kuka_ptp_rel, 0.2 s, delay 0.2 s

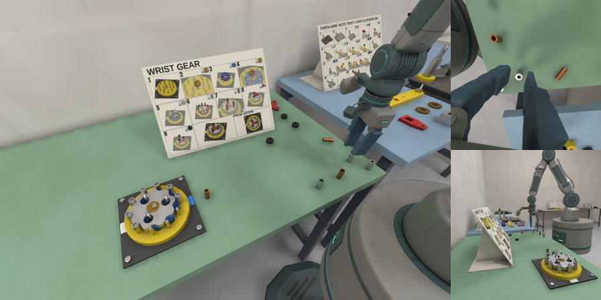R joints 42 22 141 2 16 84, 284 -223 69, 1 1 -100, 78 -62 0, 30. Torso joints 230. Camera 175 368 499, 57 -45 -69, -65 -76 -4

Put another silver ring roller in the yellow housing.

PTP_REL {A1 0.07, A2 0.10, A3 -0.11, A4 -0.07, A5 0.17, A6 0.12}
